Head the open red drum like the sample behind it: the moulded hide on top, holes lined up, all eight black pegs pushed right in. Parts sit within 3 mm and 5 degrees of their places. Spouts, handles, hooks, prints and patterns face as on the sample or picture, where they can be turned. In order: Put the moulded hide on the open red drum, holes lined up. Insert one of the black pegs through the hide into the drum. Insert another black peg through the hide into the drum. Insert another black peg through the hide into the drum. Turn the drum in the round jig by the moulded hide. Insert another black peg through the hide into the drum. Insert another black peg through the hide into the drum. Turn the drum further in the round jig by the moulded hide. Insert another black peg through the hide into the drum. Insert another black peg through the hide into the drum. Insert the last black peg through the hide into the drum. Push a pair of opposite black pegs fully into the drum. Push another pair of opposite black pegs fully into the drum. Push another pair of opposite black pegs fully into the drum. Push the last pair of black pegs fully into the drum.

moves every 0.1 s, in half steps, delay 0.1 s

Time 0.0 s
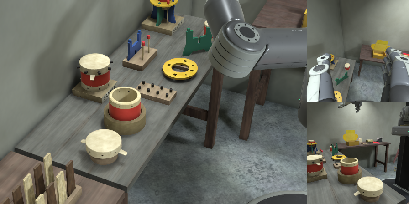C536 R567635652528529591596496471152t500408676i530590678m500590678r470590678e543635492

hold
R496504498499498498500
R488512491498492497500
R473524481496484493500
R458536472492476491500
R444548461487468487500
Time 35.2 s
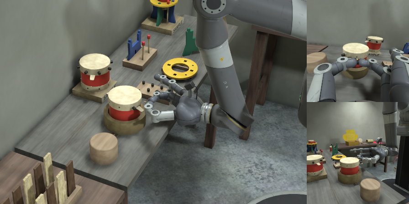C536 R496727570408508538538499593003t500485657i530598675m500512659r470594676e535626545

R485502506
R490500503
R494500501
hold
hold
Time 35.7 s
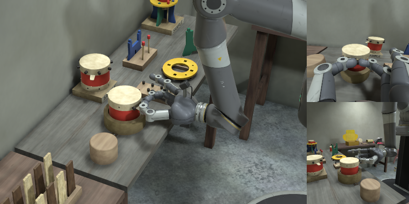C536 R493728570408508538538499593003t500485657i530598675m500512659r470594676e535626545

hold
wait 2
R498500501
R496500500
R494500501
R494500501
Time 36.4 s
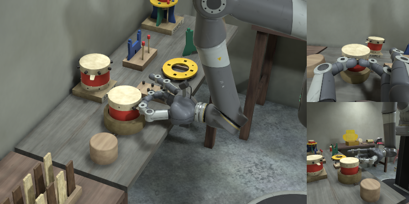C536 R493728571408508538538499592003t500485657i530598675m500512659r470594676e535626545

hold
R501500502
R504500500
R504500500t500508496m500485492
R504500500t500503499m500494498
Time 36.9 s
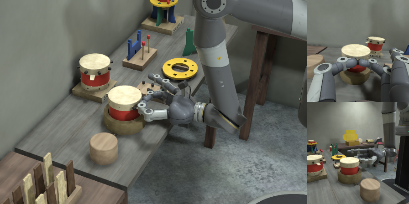C536 R493728571408508538538499593003t500485657i530598675m500512660r470594676e535626545

Rt500499500m500501500
Rt500498499m500502499
Rt500497499m500503499
Rt500496499m500503499
Ri500502499m500504500r500502499
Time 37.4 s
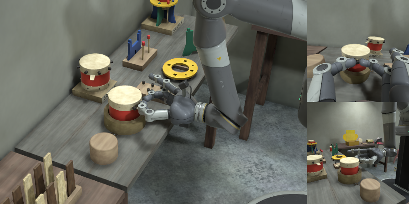C536 R493728571408508538538499593009t500482657i530598675m500515660r470594676e535626545

Rt500498500i500507496r500509496
R502498499t500499501i500514491r500516492
R504498500i500515491r500521488
R508498498i500515490r500519487
R516498495i500514490r500514489
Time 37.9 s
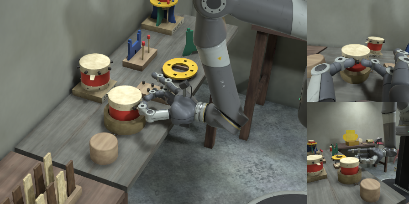C536 R494728571408508538538499593015t500480657i530612667m500518660r470612667e535626545

R523496491502500496500r500509493e500498493
R526494489506500490500r500506496e502486480
R523494488510502482500i500504496e506470475
R521492488517502469500e515444463
R519492489519504458500e527420456
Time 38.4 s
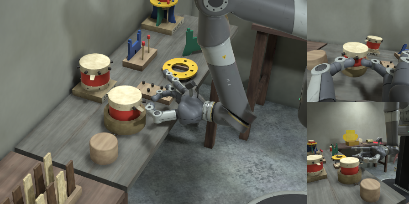C536 R500727568409515539538489592015t500480658i530622660m500518660r470624658e537619540

R518494494518504452500i500505496r500502498
R517498501516502449500
R517500509512502449500i500504496e557402501
R514500515505500450500i500501499e562408514
R513502522501498451500e564416513
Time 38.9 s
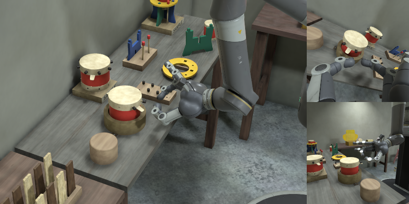C536 R505726569424546546528459587015t500480658i530625657m500518660r470623659e550594536

R512506528497496451500
R510508533495496452500
R510510545491494454500
R508512549488490456500
R507514554486488457500
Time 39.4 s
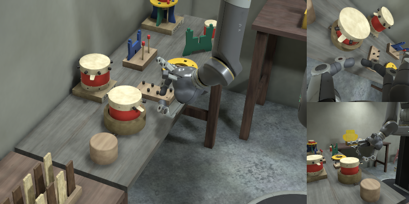C536 R508729578448575541503454589015t500480658i530625657m500518660r470623659e563580542

R506516561484484458500
R505518567483482459500
R505520576478478459500
R504522581477474460500
R503524587478472462500
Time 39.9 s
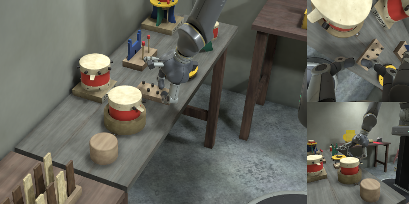C536 R509734597476595521471473592015t500480658i530625657m500518660r470623659e563583556

R503524587478472467500
R502520571480476475500
R502514547485482483500
R501508525492490491500
R500504507498496497500
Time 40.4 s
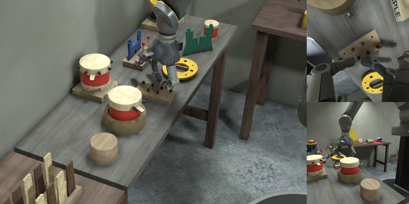C536 R509740615498600502447498585015t500480658i530625657m500518660r470623659e559595573

hold
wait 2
R500500500
hold
hold
R500504500
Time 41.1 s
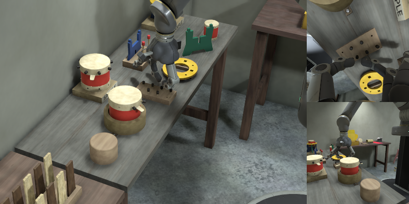C536 R509740615499600502446498584015t500480658i530625657m500518660r470623659e559596573

R500508500
R500514500
R499518498
R499522498
R500520500t500504500m500496500r500502498
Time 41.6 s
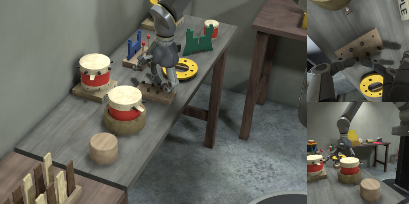C536 R509744615499600502446498584015t500480658i530625657m500518660r470623659e557598574

R500516500t500505500m500495500
R500510500m500495500
Rt500504500m500495500
Rt500499500m500499499
Rt500501499i500497503m500495497r500501499
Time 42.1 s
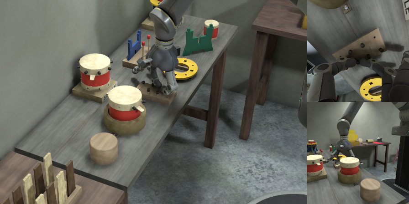C536 R509746615499600502446498584007t500484658i530625657m500514660r470622660e556600574

Rt500504497i500493506m500491494r500497502
Rt500506497i500493506m500488494r500493505
Ri500492506m500490495r500492506
Rt500506497i500492506m500490495r500495504
Ri500492506m500490495r500498501
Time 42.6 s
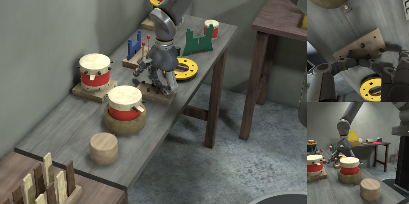C536 R509747615499600501446498584004t500484657i530615665m500512659r470609670e556600574

Rt500508497i500492505m500487494
R500496500t500511495i500492505m500483491
R500492500t500511494i500492505m500482490r500496502
R500486500t500512494i500492505m500481489r500493504
R500480500i500493504r500493504
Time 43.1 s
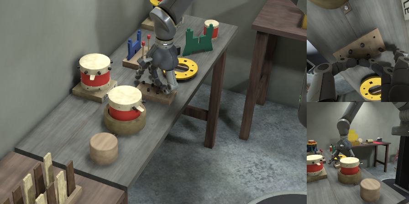C536 R509745615499600502446498584003t500485657i530604672m500512659r470606671e557599574

R502476499501500502500r500493504
R501476497504502502500
R501478490510504508500i500498501r500496502
R503484482516508516500
R504482475526510524500
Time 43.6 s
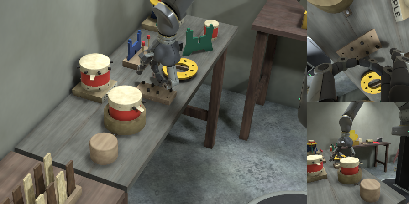C536 R509739613492599509450488586003t500485657i530599675m500512659r470598675e560591569

R506480471532510530500i500498501r500498501
R504480467531508533500
R505482469528506532500
R503484470528502532500
R502484468527498533500
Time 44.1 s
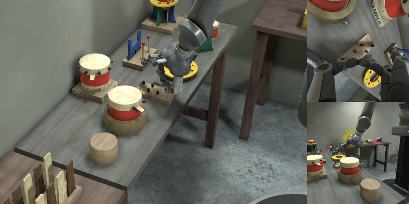C536 R510734606464586536465452580003t500485657i530597676m500512659r470597676e563583555

R501484469522496533500
R500484472518492534500
R497486472515488533500
R493488472509486532500e483526526
R492490475504484530500e486530539
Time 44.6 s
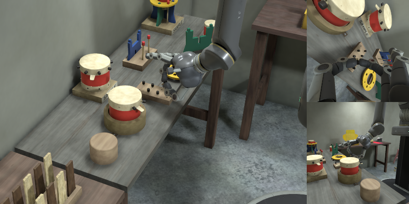C536 R510729598437565543478432570003t500485657i530597676m500512659r470597676e561586557

R491492477497480530500e495530554
R492494479491478528500e501532564
R489494481484476528500e511530573
R485496483479474527500e516530579
R485498486470472525500e523532582
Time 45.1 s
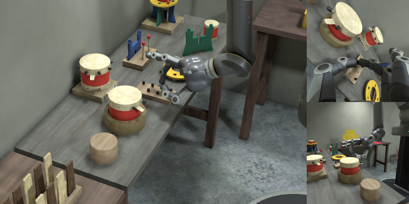C536 R507726591416549522481434573003t500485657i530597676m500512659r470597676e561593574

R484500489465472523500e527536581
R485502490458472523500e530544582
R482504492451472524500e529556585
R481506495444474524500e530566587
R481508495440474520500
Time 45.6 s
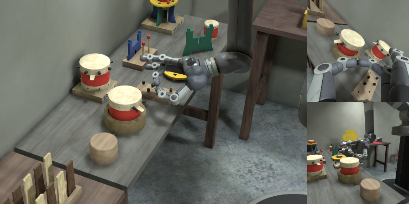C536 R502726586406531483472465589003t500485657i530597676m500512659r470597676e568606595

R482508497445478516500
R486510499453484514500
R491508501466490509500
R495504503480494505500
hold
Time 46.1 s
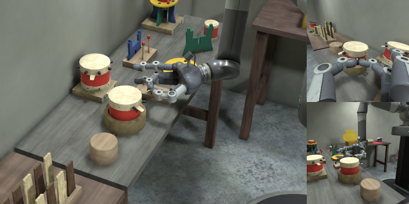C536 R498727585408511462462498592003t500485657i530597676m500512659r470597676e574621609

R498502501
R498500501500500500500
R500500500
hold
hold
hold
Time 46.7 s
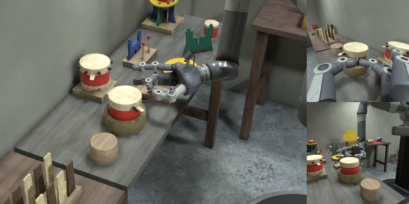C536 R498727585408510462461499592003t500485657i530597676m500512659r470597676e574622609

R497500499
R495502499
R491502496498500501500
R487502494
R484502493499500503500
R483502491
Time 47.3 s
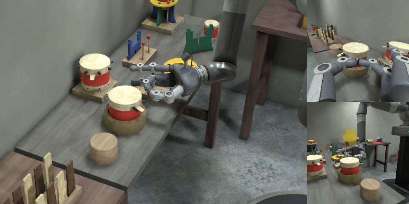C536 R495727584408509461461499592003t500485657i530597676m500512659r470597676e573623609

R483502491
R486500492
R490500494
Re491500493
R499500498
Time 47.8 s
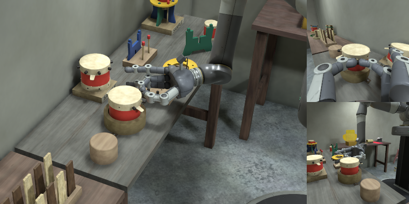C536 R492728582408508461461499592003t500485657i530597676m500512659r470597676e571624608

R499500498
hold
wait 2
R497500499
R496500498
R495500496
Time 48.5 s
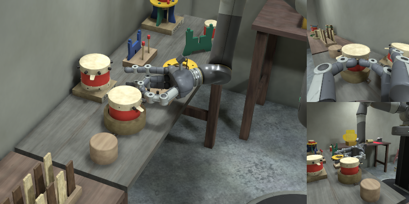C536 R492728582408509461461499592003t500486657i530597676m500512659r470597676e570624608

R495500496t500508496m500485492
Rt500503499m500494498
R500500500t500499500m500501500
Rt500498500m500502500
Rt500497499m500503499
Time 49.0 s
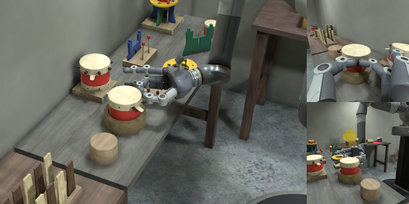C536 R491728581408509461461499592006t500484657i530597676m500514660r470597676e570624607

Rt500496499m500503499
hold
Rt500498500i500505497m500503500r500505497
Rt500499501i500515491r500516491
R504500502t500499501i500520487r500520487
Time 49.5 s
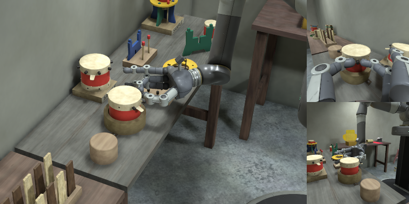C536 R491728581408509461461499592013t500480656i530599675m500517660r470599675e570624607

R508498505r500519487
R514496508i500514489r500512491
R519496509i500510493r500509493
R523492503507502496500i500507494r500506495
R523488496517504493500i500504497
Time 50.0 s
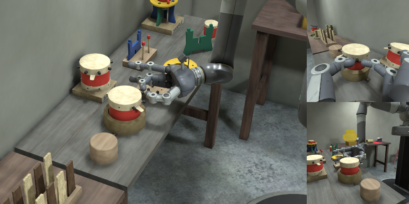C536 R495727583408509462462499592015t500480657i530622659m500518660r470622659e572621608

R520480479530506487500
R517476469541510478500
R513472462546512472500e470382390
R512472461548512467500t500499500m500501500
R506474464543512463500t500490500m500510500
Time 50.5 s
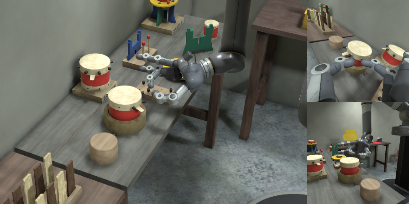C536 R500722577409536478467473590015t500479657i530625657m500518660r470624657e567595585

R501476469536512462500t500483502m500518503
R496480474531510463500t500481509m500525516
R491484480528508460500t500472518m500523516
R485484483522506459500t500472516m500526513
R478486487518504459500t500470510m500527505e526460415
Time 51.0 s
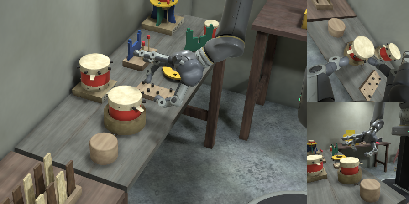C536 R500717570427568501462457582067t500456669i530625657m500546675r470624657e573573553

R475490494512502461500t500478503m500521502e519476445
R472492496509500460500
R473494502506498464500t500494499
R476496507504496472500
R477498509502496476500
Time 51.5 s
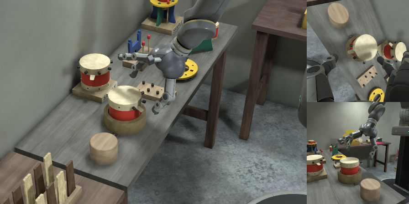C536 R494715569454588509447465577117t500429676i530625657m500569678r470624657e577571552

R478498506500494477500e495518554
R478498506498494478500e486520536
R473502509498490473500e473530532
R463504515496484465500e454546532
R455506518494482462500e439558522
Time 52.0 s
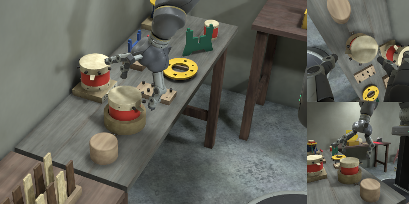C536 R487715571476597507434479572118t500428676i530625657m500569678r470624657e570579563

R458510516491482466500e437562512
R466514513494482474500
R480518509495488484500
R493522504
R499524503
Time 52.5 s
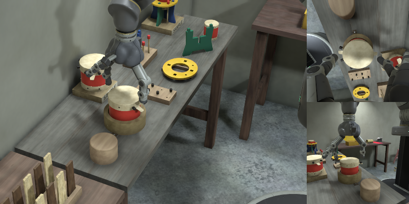C536 R479719574501600500422501563118t500428676i530625657m500570678r470624657e558592566

R500524500
R500518500500500500500
R502510499
R501504502
hold
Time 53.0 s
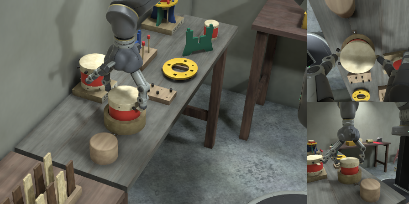C536 R479724574501600500422501563118t500428676i530625657m500570678r470624657e556595566

hold
hold
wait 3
Rt500512500m500491500
R500502500t500516500m500487500
Rt500514500
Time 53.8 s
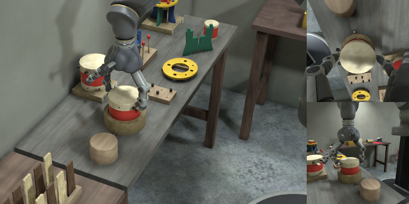C536 R479724575500600500422501563104t500436676i530625657m500563678r470624657e556595566

Rt500507500m500489500
Rt500497501i500499501m500493501r500499501
Rt500502501i500494505m500485500r500494505
R500500500500502500500t500508501i500493506m500480500r500493506
R502500499500508500500t500511500i500493506r500493506
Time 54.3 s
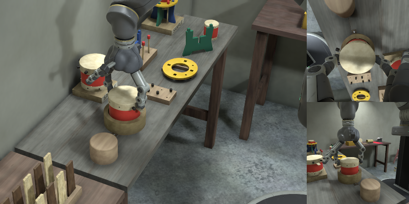C536 R479724575501600500423501563099t500436676i530620661m500558678r470620661e556595566

R501500497500526500500t500516500i500492506m500479499r500492506
R501502497502546499500i500492506m500479498r500492506
R501502497502566499500i500492506r500492506
R501500497500582500500i500492505r500492505
R501500497501588502500i500492505m500478499r500492505
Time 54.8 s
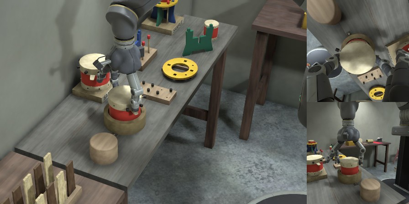C536 R479724575501600500463501593097t500438676i530610669m500558678r470610669e555594561

R501500497501590502500
R501500497500590500500i500494503r500494503
R501502497500590500500
R501502497502588499500i500495502r500495502e491500473
R501500497502584499500i500495502r500495502
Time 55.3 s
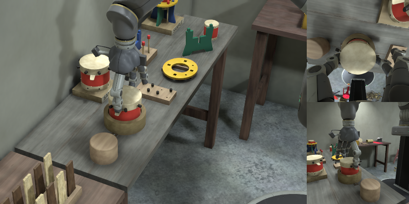C536 R479724574500600500547500588097t500438676i530600674m500558678r470600674e553593553

R501500497500572500500i500495502r500495502
R501500497500554500500
R501502497500532500500
R501500497500512500500t500509500m500482499
R501500497500504500500t500503500m500494500
